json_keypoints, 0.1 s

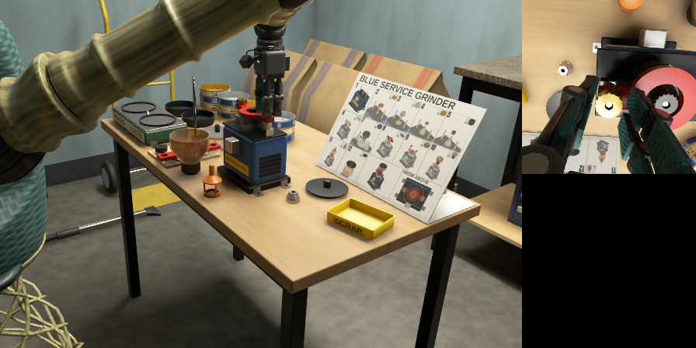R 733 -156 224, 0 -1 -100, 38 93 -1, 34. Base. Camera -153 -1059 611, 63 66 -41, 73 -68 2
{"arm": {"points": [732.6, -154.4, 343.8, 722.9, -180.6, 224.0, 743.4, -130.7, 223.6]}, "base": [0.0, 0.0, 0.000]}

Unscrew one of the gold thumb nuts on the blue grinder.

{"arm": {"points": [732.6, -154.5, 343.5, 712.0, -173.3, 223.7, 752.9, -138.1, 223.3]}}
